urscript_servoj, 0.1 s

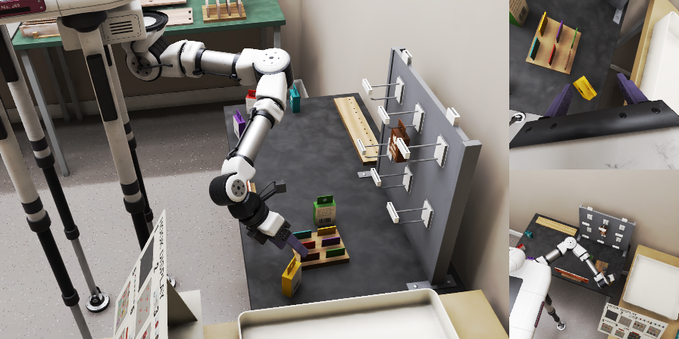R joints 31 93 107 99 -56 -88 16, 469 -543 860, 57 -19 -80, 34 -83 44, 80. Torso joints 655. Base. Camera 211 -1351 1769, 17 76 -62, 97 -26 -5
servoj([0.5372, 1.6304, 1.8700, 1.7318, -0.9838, -1.5393, 0.2735])
rq_move(69)
set_torso([0.655])
set_base([0.000, 0.000, 0.0000])

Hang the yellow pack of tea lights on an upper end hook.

servoj([0.5424, 1.6520, 1.9318, 1.7843, -0.9248, -1.5085, 0.3522])
set_torso([0.657])
set_base([0.000, 0.000, 0.0001])
